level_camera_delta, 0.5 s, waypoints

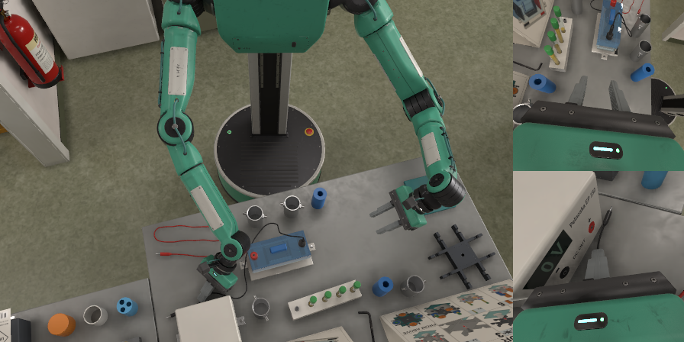R -192 1345 233, -51 64 -57, -75 0 66, 0. L 316 1174 406, -68 72 -17, -25 0 97, 40. Camera 1361, -2 90 44, 100 2 0

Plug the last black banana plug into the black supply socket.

R496492537500500500500 L500500500500500500500
